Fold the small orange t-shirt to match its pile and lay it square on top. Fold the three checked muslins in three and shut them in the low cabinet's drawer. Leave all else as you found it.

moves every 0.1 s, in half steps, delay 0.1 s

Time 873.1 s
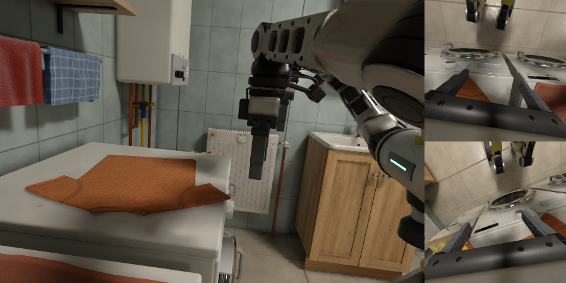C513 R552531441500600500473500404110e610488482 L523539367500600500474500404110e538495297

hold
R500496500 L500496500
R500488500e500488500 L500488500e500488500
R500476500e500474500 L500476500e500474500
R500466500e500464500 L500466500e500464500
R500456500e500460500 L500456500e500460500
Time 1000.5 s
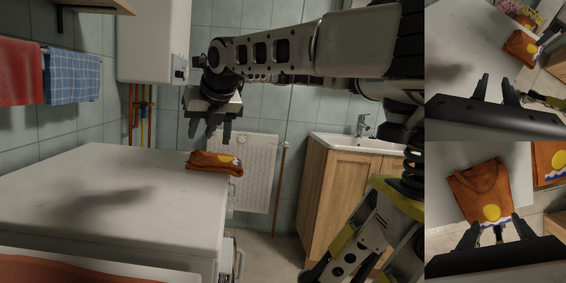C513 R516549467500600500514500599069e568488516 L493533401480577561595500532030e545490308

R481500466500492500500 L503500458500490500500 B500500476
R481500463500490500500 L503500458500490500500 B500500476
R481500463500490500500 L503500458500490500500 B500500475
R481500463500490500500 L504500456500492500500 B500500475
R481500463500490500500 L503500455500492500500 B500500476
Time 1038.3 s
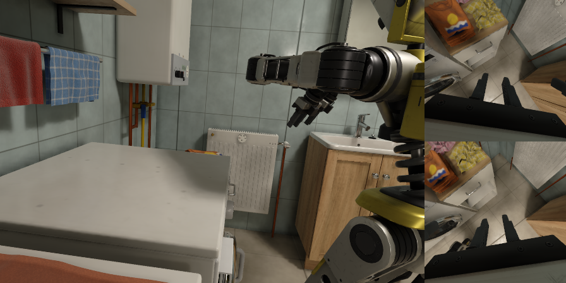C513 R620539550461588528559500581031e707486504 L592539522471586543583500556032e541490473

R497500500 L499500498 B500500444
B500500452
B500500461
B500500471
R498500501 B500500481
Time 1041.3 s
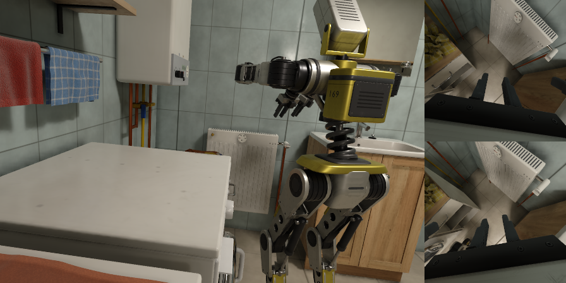C513 R616539628462588530562500578031e701486579 L588539602473585544585500552032e534490554

B500500568
R499500498 B500500573
B500500576
B500500578
B500500578
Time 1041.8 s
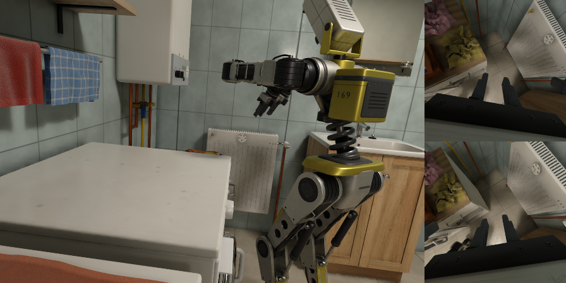C513 R577540623456588518538500592031e672486598 L557539589462586535567500574032e518490529

B500500576
B500500573
B500500568
B500500561
B500500552
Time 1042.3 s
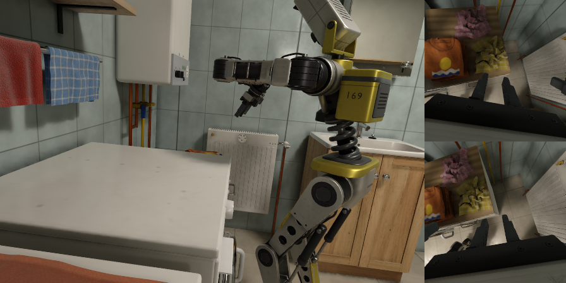C513 R542540607453588506512500599031e640486609 L532539569454586524546499589032e510490501

B500500543
R501500502 B500500533
L501500502 B500500522
R501500502 B500500510
R503500503
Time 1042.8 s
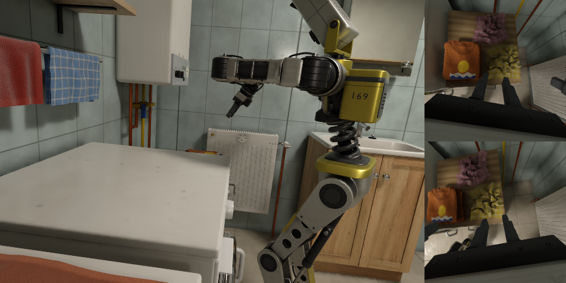C513 R530539598452588500501500600031e627486611 L523539560452586519535500594032e509490490

L501500502
hold
hold
hold
R500506500 L500506500
R500518500e500518500 L500518500e500518500
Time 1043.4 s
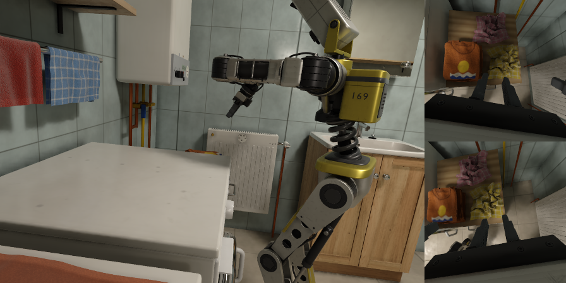C513 R530540599452588500501500600031e627486611 L523540560452585519536500593032e510490490

R500536500e500534500 L500536500e500534500
R500548500e500544500 L500548500e500544500
R500548500e500546500 L500548500e500546500
R500548500e500546500 L500548500e500548500
R500544500e500544500 L500544500e500544500
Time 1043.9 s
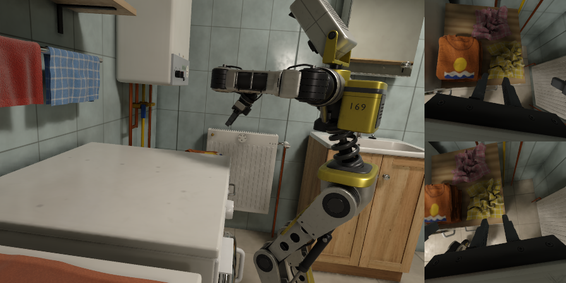C513 R530552599452588500501500600031e627497611 L523552560452586519536500593032e510501490

R500542500e500542500 L500542500e500542500
R500540500e500542500 L500540500e500540500
R500538500e500540500 L500536500e500540500
R500526500e500532500 L500524500e500532500
hold
